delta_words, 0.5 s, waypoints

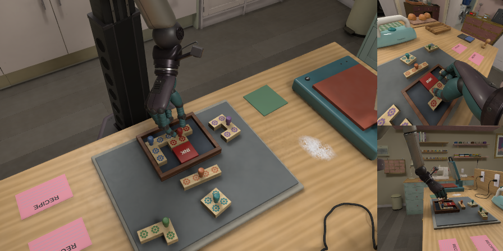R -32 674 556, 37 89 -27, -58 -1 -82, 13, tips 15 27 124, 15 67 125, 6 44 72, -10 40 64, -22 40 58. Camera 767, 0 77 64, 100 0 0

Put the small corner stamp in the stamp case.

R left 23 up 1 near 208 tipnear 2 ccw 5 tipright 4 close 1t500500500i500500500m500500502r500500502l501500501
